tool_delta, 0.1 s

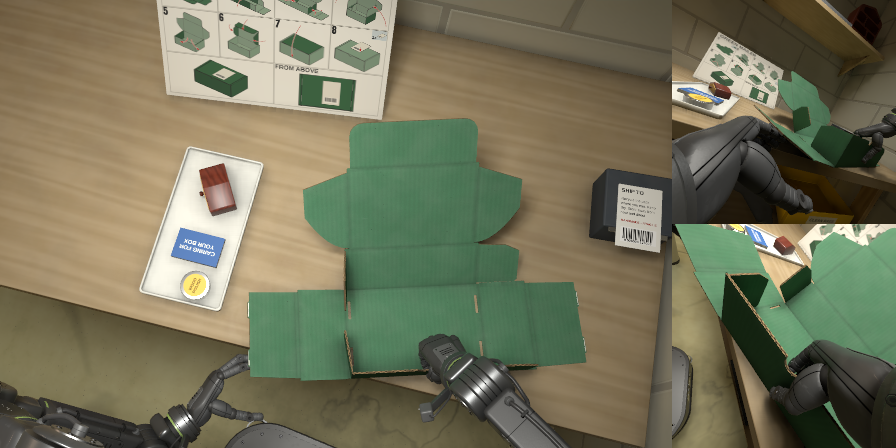R 160 1193 142, 0 98 -20, -36 19 91, 0, tips 16 31 103, 16 42 104, 3 38 102, -10 37 100, -23 40 91. L -127 1203 110, 95 29 4, -3 23 -97, 74, tips 13 4 104, 17 -82 106, 3 -83 105, -10 -83 102, -23 -83 88. Base. Camera 2043, 0 95 32, 100 0 0

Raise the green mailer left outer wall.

R500500509501500500500t502530483i500485492m501496498r500500500l501500500 L529484525498499484501t500500500i500499499m500499500r500500501l500500500 B500500500
